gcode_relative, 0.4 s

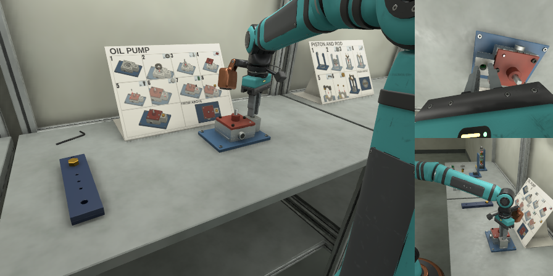R 528 -400 82, 0 0 -100, -8 100 0, 19. Camera 120 297 375, 59 -67 -45, -74 -67 3

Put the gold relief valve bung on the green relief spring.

G91 G1 X-1.3 Y78.9 Z37.6 A0.0 B0.0 C0.9 S40.1
